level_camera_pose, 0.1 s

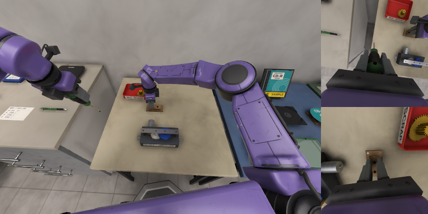R -53 543 439, 0 100 0, -10 0 99, 18. L -291 321 296, 2 95 31, 100 0 -5, 35. Base. Head -8 52. Camera 575, 0 79 62, 100 0 0
R487636360500600500490500599018 L427580324502595531600500495035 B500500500 E500500

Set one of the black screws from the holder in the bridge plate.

R487637360500600500490500600018 L427580324502595531600500495025
